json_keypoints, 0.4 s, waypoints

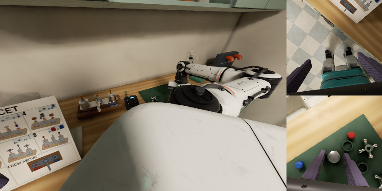R 45 -585 29, -1 29 -96, 100 3 0, 50. L 304 29 324, 0 0 -100, 0 -100 0, 128. Base. Head -71 39. Camera 97 -81 499, 25 -73 -63, -95 -32 0
{"right": {"points": [45.6, -619.2, 144.2, 9.8, -585.9, 29.2, 79.5, -583.5, 29.3]}, "left": {"points": [303.8, 28.8, 444.3, 304.0, -45.4, 324.4, 303.7, 102.6, 324.2]}, "base": [0.0, 0.0, 0.000], "head": [-1.246, 0.688]}

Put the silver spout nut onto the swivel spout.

{"right": {"points": [45.5, -619.2, 144.5, 34.3, -585.1, 29.5, 54.8, -584.4, 29.5]}, "left": {"points": [303.7, 28.8, 444.3, 303.9, -45.4, 324.4, 303.6, 102.6, 324.2]}, "base": [0.1, 0.0, 0.000]}
